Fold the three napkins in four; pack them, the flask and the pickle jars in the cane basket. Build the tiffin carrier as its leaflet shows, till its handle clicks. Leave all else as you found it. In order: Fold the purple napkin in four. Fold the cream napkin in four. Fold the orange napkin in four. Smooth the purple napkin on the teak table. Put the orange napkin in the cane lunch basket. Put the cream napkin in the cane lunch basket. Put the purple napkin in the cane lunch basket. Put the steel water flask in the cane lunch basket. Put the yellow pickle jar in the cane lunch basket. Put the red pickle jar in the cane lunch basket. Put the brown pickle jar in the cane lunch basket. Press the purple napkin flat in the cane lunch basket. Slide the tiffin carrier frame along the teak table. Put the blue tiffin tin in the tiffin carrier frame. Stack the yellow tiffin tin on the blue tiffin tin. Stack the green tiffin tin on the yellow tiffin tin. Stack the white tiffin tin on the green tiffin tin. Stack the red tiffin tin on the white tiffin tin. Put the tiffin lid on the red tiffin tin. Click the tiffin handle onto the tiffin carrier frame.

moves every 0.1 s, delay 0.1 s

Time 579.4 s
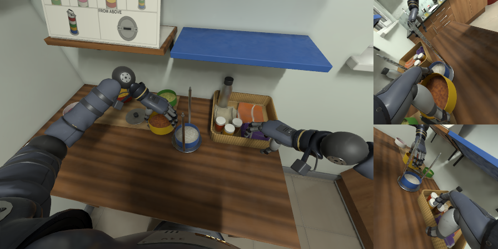C552 R563610315486597520446476581059t515510625i524584626m507584626r490540566l479539560e639557231 L474619345500600500402500520096t517512622i521394623m504394626r487395622l472398604e401592297 E508552

L504498499501500500500
L509498497502500500500
L512498496503500500500
L513498495503500500500
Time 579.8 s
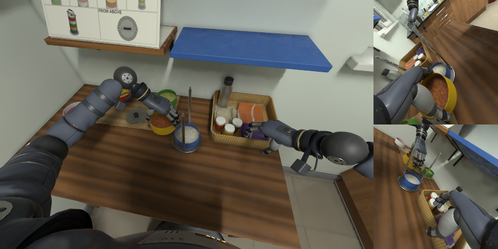C552 R563610315486597520446476581059t515510625i524584626m507584626r490540566l479539560e639557231 L476618345500600502402500519096t517512622i521394623m503393626r487395622l472398604e401592297 E508552

L514499494503500501500t494486501i499510502m501520501r503507502
L515499494503501500500
L516498495
L517499495502500500500
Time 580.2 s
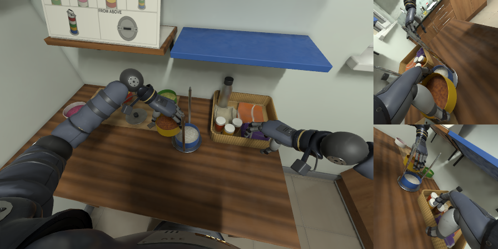C552 R563610315486597520446476581059t515510625i524584626m507584626r490540566l479539560e639557231 L483618342500600506402499520096t517512622i521394622m504393626r488395623l472398604e404593298 E508552

L517500496
L517500496
L517500496
L517500496t493486501i499508502
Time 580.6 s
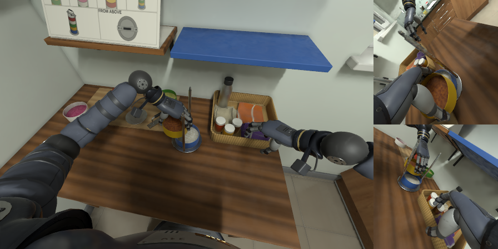C552 R563610315486597520446476581059t515510625i524584626m507584626r490540566l479539560e639557231 L491619341500600507402498520096t517512622i521394622m504393626r488395623l472398604e409595300 E508552

L517500496
L516500497
L514501497
L513501497
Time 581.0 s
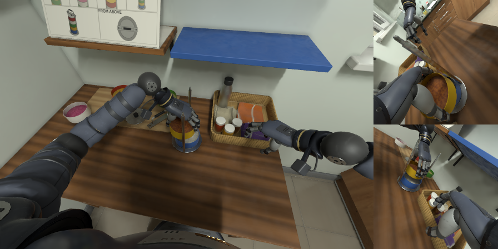C552 R563610315486597520446476581059t515510625i524584626m507584626r490540566l479539560e639557231 L498619339500600507402498520096t516512622i521394622m504393626r488395623l472398604e414596302 E508552

L510503497
L507504498
L503503499
hold
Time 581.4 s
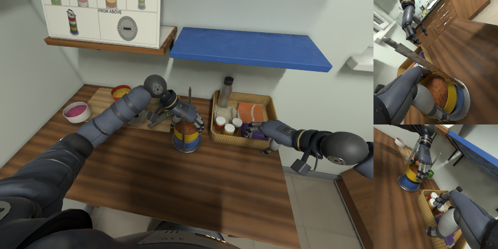C552 R563610315486597520446476581059t515510625i524584626m507584626r490540566l479539560e639557231 L501621338500600507402498520096t516512622i521394622m504393626r488395623l472398604e416597302 E508552

hold
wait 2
L500501499501500500500
L500502499502500500500
L500502498502500499500
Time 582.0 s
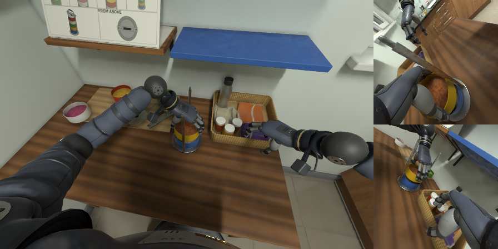C552 R563610315486597520446476581059t515510625i524584626m507584626r490540566l479539560e639557231 L501621338500600508402498520096t516512622i521394622m504393626r488395623l472398604e416597302 E508552

L500501499502500499500
L500501499
L500501499
L500502500
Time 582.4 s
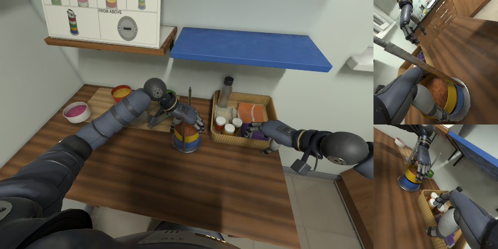C552 R563610315486597520446476581059t515510625i524584626m507584626r490540566l479539560e639557231 L501623338501599510402498520096t516512622i521394622m504393626r488395623l472398604e415598301 E508552

L500503500
L500503499
L500502499
L500502500
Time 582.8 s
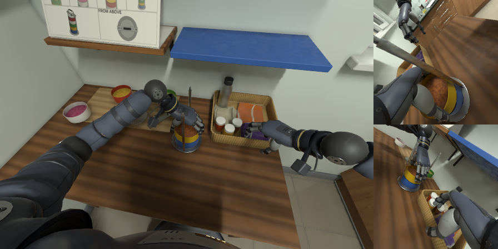C552 R563610315486597520446476581059t515510625i524584626m507584626r490540566l479539560e639557231 L501624338500599510402498520096t516512622i521394622m504393626r488395623l472398604e415599300 E508552

L500502500
L500502500
L500502500
L500503499
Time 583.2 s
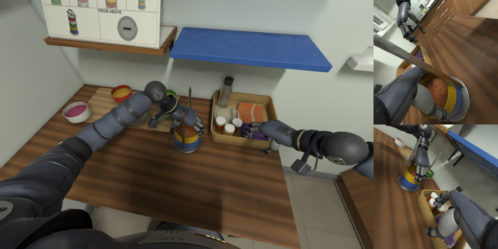C552 R563610315486597520446476581059t515510625i524584626m507584626r490540566l479539560e639557231 L501625338501599510402499520096t516512622i521394622m504393626r488395623l472398604e415599300 E508552

L500503499
L500499500500500500500
L500499500500500501500
hold
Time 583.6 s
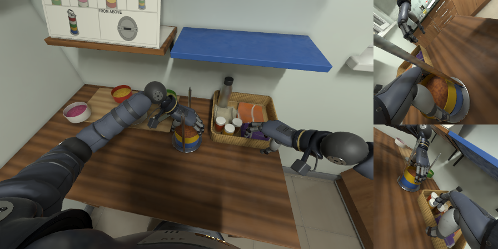C552 R563610315486597520446476581059t515510625i524584626m507584626r490540566l479539560e639557231 L501625338501599510402499520096t516512622i521394622m504393626r488394623l472398604e415599300 E508552

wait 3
L500501500t495487501m501518501r503507501
Lt498494501i499504501m501508501r501503501
Lt500501500i500499500m500499500r500499500
L500500499t500502500i500498499m500498499r500498499l500498499
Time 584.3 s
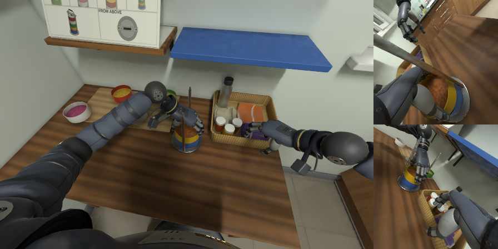C552 R563610316486597520446476581059t515510625i524584626m507584626r490540566l479539560e639557231 L501625338501599510402499520096t516512622i521393622m504392625r488394622l472398604e415599300 E508552

Lt499503499i500497498m500498498r500497498l500497498
Lt499502499i500496497m500497497r500496498l500495497
Lt499506497i500488493m500491495r500490494l500490493
Lt499509494m500494497r500494496l500491494
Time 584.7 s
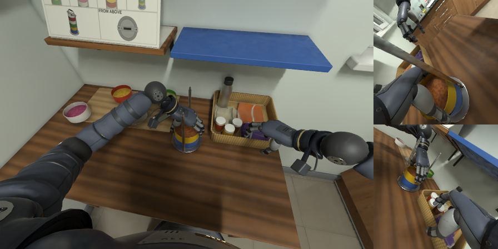C552 R563610316486597520446476581059t515510625i524584626m507584626r490540566l479539560e639557231 L501625338501599510402499520096t516517621i521390620m504389623r487390620l472395602e415599300 E508552

Li500493497m500497498r500496497l500495496
Lt501502498i500500501l500499499
Lt500498501i500503503
Li500505504
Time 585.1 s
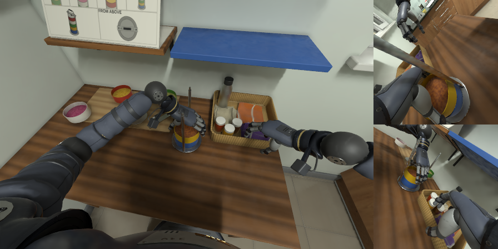C552 R563610316486597520446476581059t515510625i524584626m507584626r490540566l479539560e639557231 L501625338500599510402498520096t516524616i521381616m504385620r487385617l472388597e415599300 E508552

Lt499498501
Li500502501
Li500499499m500498498r500498498l500498498
Lt498504497i500495496m500495496r500495496l500495496
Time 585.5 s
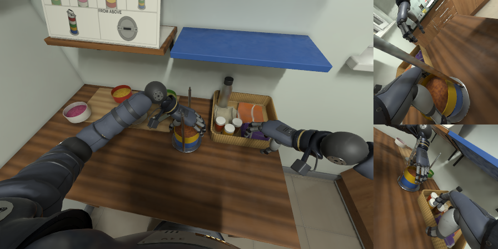C552 R563610316486597520446476581059t515510625i524584626m507584626r490540566l479539560e639557231 L501625338500599510402498520096t515521618i521385619m504384620r487384616l472387596e415599300 E508552

Lt497505497
hold
Lt502502499
hold
L500498500
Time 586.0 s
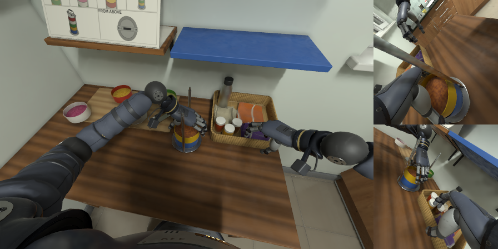C552 R563610316486597520446476581059t515510625i524584626m507584626r490540566l479539560e639557231 L501625338500599510402498520096t513526615i521380615m504380616r487380613l472383592e415599300 E508552

L500491500
L500482500
L498479502498500500500
L494482505494500501500
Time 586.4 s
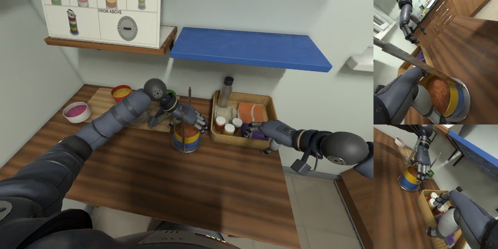C552 R563610316486597520446476581059t515510625i524584626m507584626r490540566l479539560e639557231 L501620338501599510402499520096t515526615i521380615m504380616r487380613l472383592e415597302 E508552

L488487508493500501500
L482491509494500500500
L474495508496500500500
L468497507
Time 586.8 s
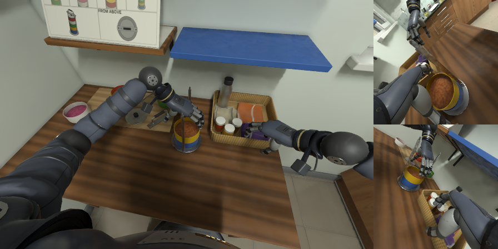C552 R563610315486597520446476581059t515510625i524584626m507584626r490540566l479539560e639557231 L495615341500600501402500520096t515526615i521380615m504380616r487380613l472383592e412593303 E508552

L475499505
L489499502
hold
hold
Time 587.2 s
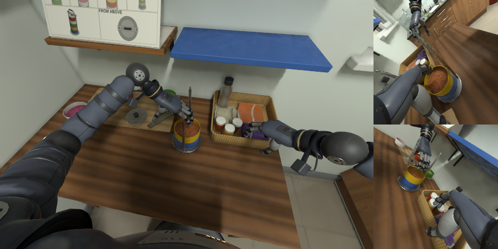C552 R563610316486597520446476581059t515510625i524584626m507584626r490540566l479539560e640557231 L487614343500600500402500520096t515526615i521380615m504380616r487380613l472383592e409592302 E508552

L485500504
L469500508499499500500m500499500r500499500
L463503512499496500500
L465508515500494500500t500501499i500499499r500499499l500499499
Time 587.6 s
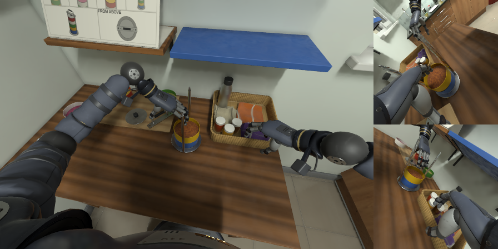C552 R563610316486597520446476580059t515510625i524584626m507584626r490540566l479539560e639557231 L478614345500600500402500519096t515526615i521380615m504379616r487379613l472383592e403591299 E508552

L467511517500492500500
L469512520500491500500m500500499
L480512527500488501500
L492511534500485501500
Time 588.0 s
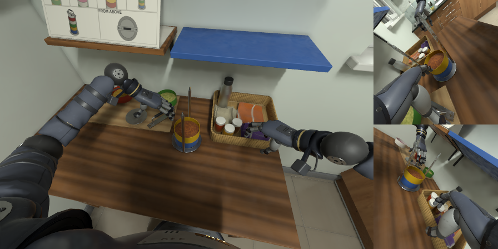C552 R563610316486597520446476580059t515510625i524584626m507584626r490540566l479539560e639557231 L464619354500600499400500506096t515527614i521379614m504379616r487378612l472382592e399590296 E508552

L500510537500485500500
L501510537501485500500
L504508537501485500500
L506506536501486500500
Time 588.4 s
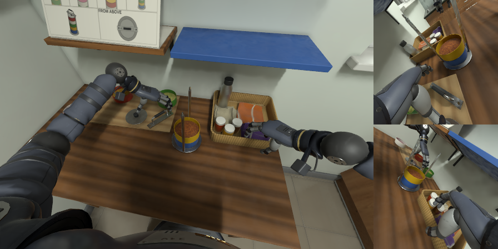C552 R563610315486597520446476581059t515510625i524584626m507584626r490540566l479539560e639557231 L463624369500600499401500483096t515527614i521379614m504379615r487378612l472382592e405590301 E508552

L509503535501487501500
L512501534501488501500
L513500533501489500500
L512501531501490500500
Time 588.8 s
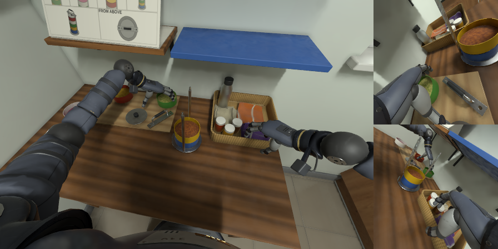C552 R563610315486597520446476581059t515510625i524584626m507584626r490540566l479539560e639557231 L468625385499600499406499465096t515527614i521379614m504379615r487378612l472382592e416588308 E508552

L511501529501490500500
L511500527501490500500
L510500524501492500500
L508500521500493501500
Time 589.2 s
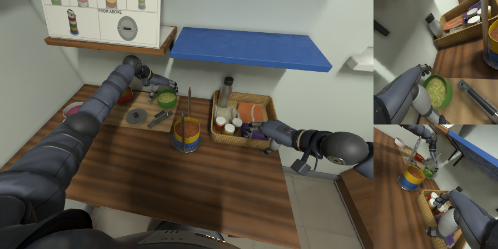C552 R563610315486597520446476581059t515510625i524584626m507584626r490540566l479539560e639557231 L472626397500600499413500451096t515527614i521379614m504379615r487378612l472382592e426583315 E508552

L505500512
L501500504
hold
hold
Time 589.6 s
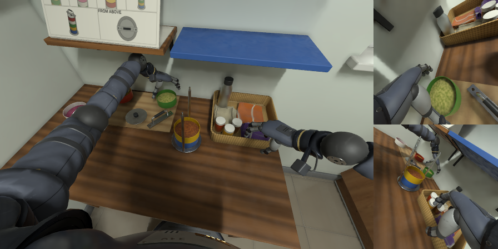C552 R563610315486597520446476581059t515510625i524584626m507584626r490540566l479539560e639557231 L474626401499600499415499447096t515527614i521379614m504379615r487378612l472382592e430581316 E508552

hold
hold
L501504500501499499500
L500508500
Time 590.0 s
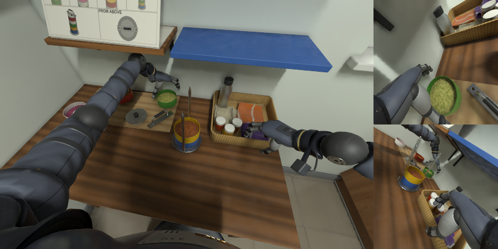C552 R563610315486597520446476581059t515510625i524584626m507584626r490540566l479539560e639557231 L474626401499600499415499447096t515527614i521379614m504379615r487378612l472382592e430581316 E508552

L499511500
L500512500i500499500m500499500r500501501
L501513500t500496502i500501500m501500500
L501513500t500498501i500502502m500502502r500502502l500501501
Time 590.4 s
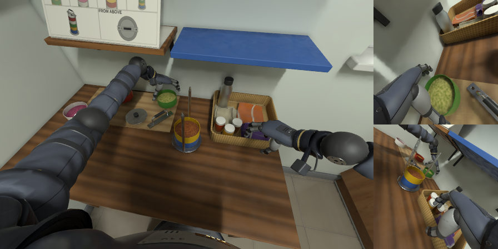C552 R563610315486597520446476581059t515510625i524584626m507584626r490540566l479539560e639557231 L474631402500600500416500446096t515527614i521379614m504379615r487379612l472382592e431584316 E508552

L500513500t500494503m500502501
L500512500t500499500m500503502r500502501l500502502
L500510500t500498501m500501500r500501501
L500509500t500491504i499505502m500503501
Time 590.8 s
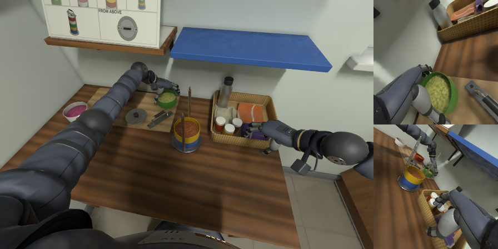C552 R563610315486597520446476581059t515510625i524584626m507584626r490540566l479539560e639557231 L474636402500600500416500446096t516523616i521381616m504381617r487381614l472384593e432585315 E508552

L500506500t500499501i500503501m500500501r500504503l500504504
Lt500497502i500503502m500500501r500505503l500505504
L500501500t500505498i500498499r500500499l500500499
Li500497499m500504503r500504502l500503502
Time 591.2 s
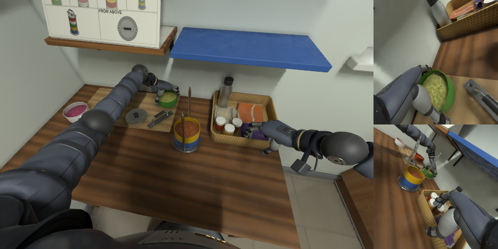C552 R563610316486597520446476580059t515510625i524584626m507584626r490540566l479539560e639557231 L474638402500600500416500446096t515521618i521383617m504382618r487385617l472388597e433585315 E508552

Lm500505503r500504503l500505504
Lm500505503r500503503
Lm500505503r500504503l500505504
Lm500505503r500506503l500506504
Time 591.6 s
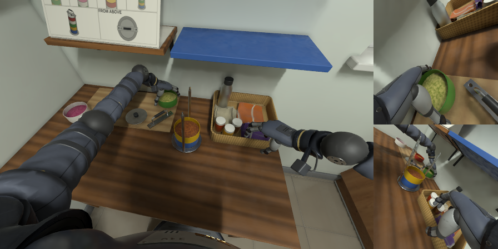C552 R563610315486597520446476581059t515510625i524584626m507584626r490540566l479539560e639557231 L474638402500600500416500446096t515525616i521381616m504387621r487387619l472392600e433585315 E508552

Lm500505503l500505503
Lt500495502i500504502m500501500r500501500l500498499
Lt500486506i500509504m500502500r500498499
Lt500478507i500513505m500505500
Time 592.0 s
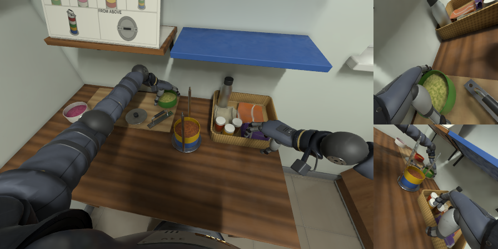C552 R563610316486597520446476581059t515510625i524584626m507584626r490540566l479539560e639557231 L474638402500600500416500446096t516523617i521382617m504390623r487392621l472395602e433585315 E508552

Lt500479506i499512504m500508501r500502500
Li499513505m500513502r500504501l500502501
Lt500485504m500514503
Lt500485503i499513505r500502501
Ll500501501
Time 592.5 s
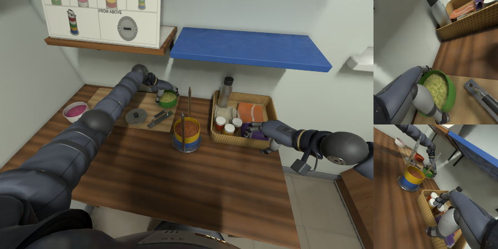C552 R563610316486597520446476580059t515510625i524584626m507584626r490540566l479539560e639557231 L474638402500600500415500447096t516513621i521387619m504390624r487392621l472395602e433585315 E508552

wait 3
Lt498487503m501514502r501503501
hold
hold
L500495500
L500487500t498487503i499514505r500503501
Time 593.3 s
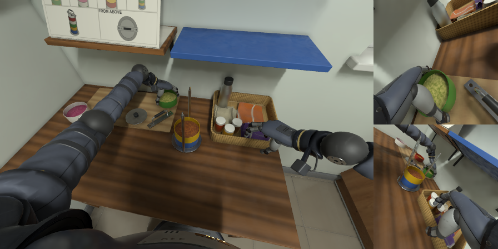C552 R563610316486597520446476580059t515510625i524584626m507584626r490540566l479539560e639557231 L474638402500600500415500447096t516513621i521387619m504390624r487392621l472396602e432585315 E508552

L497482499501500499500
L495481497501501499500t498487502i500508503m501514501r500503501
L491482494500502499500
L487482492500503500500e482496497
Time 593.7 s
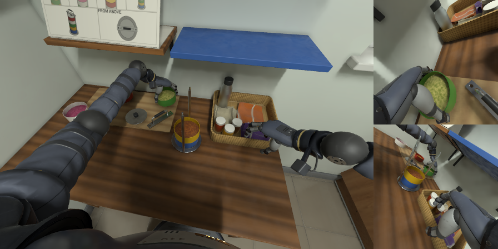C552 R563610315486597520446476581059t515510625i524584626m507584626r490540566l479539560e639557231 L473631401500600501415501447096t516512622i521391621m504391624r487393621l472396602e428585314 E508552

L485486489500503500500
L483489486500504500500t498489502i499509503r501504501
L481494484500505500500
L481496483500505500500
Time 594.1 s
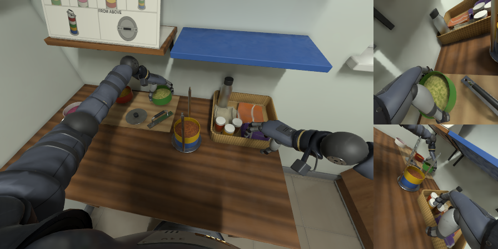C552 R563610315486597520446476581059t515510625i524584626m507584626r490540566l479539560e639557231 L466626395500600501412501452096t516513621i521391621m504391624r487394621l472396602e418585311 E508552

L480498481499505500500
L479497480500505500500
L479497480500505500500
L479498480500506499500
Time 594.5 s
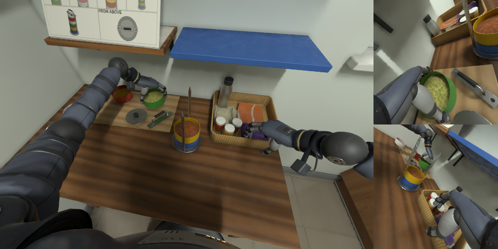C552 R563610315486597520446476581059t515510625i524584626m507584626r490540566l479539560e639557231 L457625387500600501409501459096t516513621i521391621m504392624r488394622l472396602e409588305 E508552

L480498478499506500500
L482497477500506500500
L485495474500507500500
L488495472500508500500
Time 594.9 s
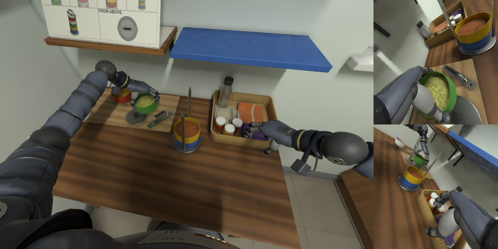C552 R563610315486597520446476581059t515510625i524584626m507584626r490540566l479539560e639557231 L448624378501600501405501468096t516513621i521391621m504392624r488394622l472396602e400589298 E508552

L490494472499508500500
L491494472499508500500
L495492473500508500500
L500491475500509500500i500507502m500514502r500504502e486495489
